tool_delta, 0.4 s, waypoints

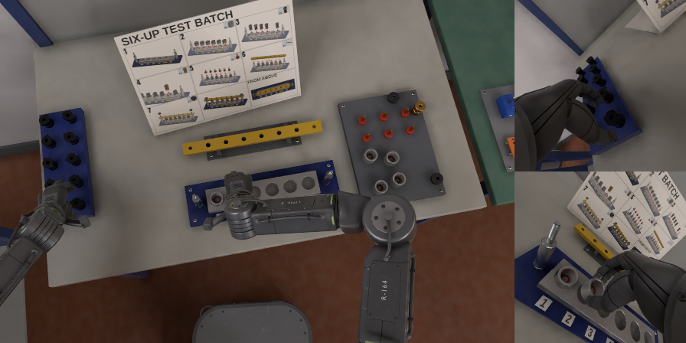R -61 1117 239, 0 100 0, -17 0 98, 28, tips 13 18 104, 20 58 105, 5 58 105, -9 36 47, -18 35 43. L -460 1107 211, 0 100 0, 29 0 -96, 51, tips 13 -7 104, 20 -71 105, 5 -72 105, -8 -33 56, -18 -33 50. Base. Camera 1170, 0 97 25, 100 0 0

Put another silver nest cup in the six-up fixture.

R500499509499500499485t501511498i499495499m500494498r500499500l500500500 L501500499500500502499t500500500i500500500m500501500r500500498l501500498 B500500500
